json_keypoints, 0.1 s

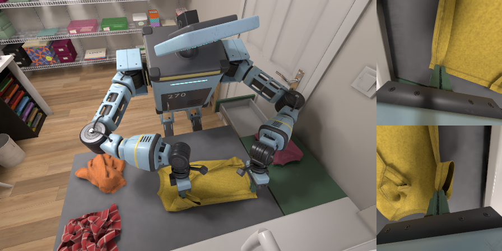R 552 -117 845, 24 -3 -97, 97 1 24, 3. L 582 195 793, 28 -4 -96, -96 10 -28, 3. Base. Camera 836 -162 1553, -67 16 -73, 23 97 0
{"right": {"points": [523.2, -114.4, 961.2, 541.5, -117.7, 842.1, 563.4, -117.3, 847.6]}, "left": {"points": [549.1, 199.6, 908.7, 571.5, 196.1, 790.3, 593.0, 193.9, 796.6]}, "base": [0.0, 0.0, 0.000]}

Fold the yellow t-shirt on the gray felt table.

{"right": {"points": [495.7, -111.8, 961.0, 517.4, -113.9, 842.4, 541.5, -116.1, 849.5]}, "left": {"points": [536.7, 201.5, 907.6, 563.5, 197.2, 790.0, 586.9, 194.7, 798.1]}, "base": [0.1, 0.0, 0.000]}
